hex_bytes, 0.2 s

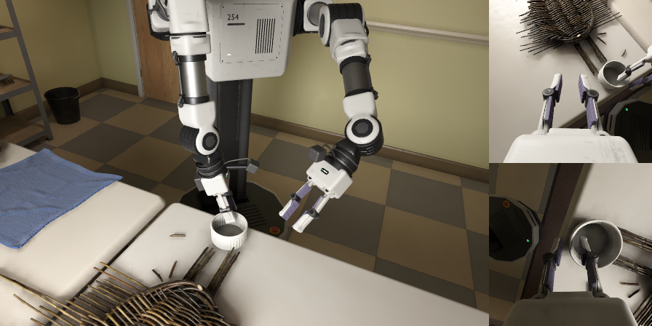R -10 580 644, 32 95 -1, -2 0 -100, 30. L 121 475 514, -62 67 -41, -55 0 83, 30. Camera 628, 3 56 83, 100 -4 0

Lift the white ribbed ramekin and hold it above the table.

7FD80280A800800800AFB800800800800800800B06
